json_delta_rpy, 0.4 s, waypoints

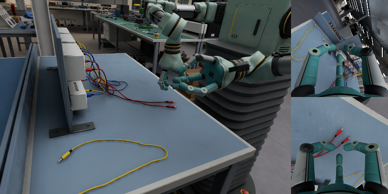R 450 -5 78, -7 2 -100, 13 99 1, 25, tips 0 -21 133, 17 10 133, -18 10 133. L 569 206 215, 98 -14 -10, 10 -1 99, 26, tips 0 21 147, 18 -10 147, -18 -11 147. Base. Camera 861 564 384, -42 -79 -46, -90 43 8

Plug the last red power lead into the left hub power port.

{"right": {"position": {"x": -0.6, "y": -0.7, "z": -28.3}, "rotation": {"roll": 0.2, "pitch": -0.2, "yaw": 0.0}, "thumb": {"thumb_x": 0.0, "thumb_y": 0.4, "thumb_z": 0.0}, "index": {"index_x": -0.7, "index_y": 0.0, "index_z": -0.6}, "middle": {"middle_x": -0.6, "middle_y": -0.3, "middle_z": 0.1}}, "left": {"position": {"x": -0.1, "y": -0.9, "z": 0.0}, "rotation": {"roll": 0.1, "pitch": -0.2, "yaw": 0.1}, "thumb": {"thumb_x": 0.0, "thumb_y": -0.2, "thumb_z": 0.0}, "index": {"index_x": 0.0, "index_y": 0.1, "index_z": 0.0}, "middle": {"middle_x": -0.8, "middle_y": -0.5, "middle_z": 0.5}}, "base": {"forward": 0.1, "left": -0.2, "turn_left": 0.0}}
